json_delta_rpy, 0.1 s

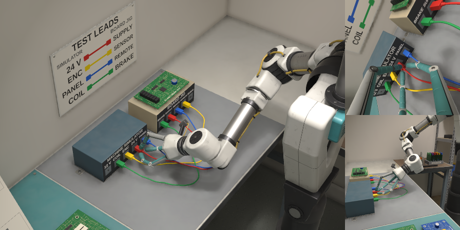R 587 -47 44, 81 -2 -58, -58 0 -81, 16, tips 0 -8 199, 15 10 199, -14 9 200. Base. Camera -284 1001 1407, 44 -61 -66, -81 -59 1

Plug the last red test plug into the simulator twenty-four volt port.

{"arm": {"position": {"x": -2.8, "y": -0.2, "z": -0.9}, "rotation": {"roll": 0.3, "pitch": -1.7, "yaw": 0.0}, "grip": 0.06, "thumb": {"thumb_x": 0.0, "thumb_y": -1.8, "thumb_z": 0.0}, "index": {"index_x": -1.0, "index_y": -1.0, "index_z": 0.0}, "middle": {"middle_x": 1.2, "middle_y": -0.8, "middle_z": 0.0}}}
